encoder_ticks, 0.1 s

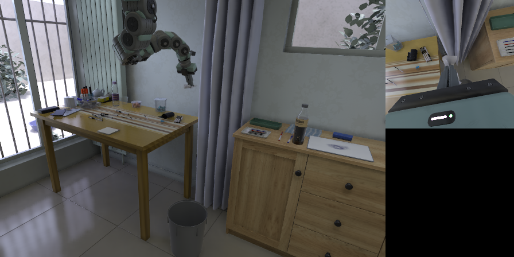R joints 30 1 -29 35 -50 -31 139, 523 -248 1076, 43 -26 -86, -50 -86 1, 2. Torso joints 526. Base. Camera -974 -135 1333, 94 -8 -34, -8 -100 4
2389,2061,1719,2448,1484,1690,3630,2,526,0,0,2048

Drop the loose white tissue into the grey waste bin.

2393,2060,1718,2446,1486,1692,3629,6,526,0,0,2048
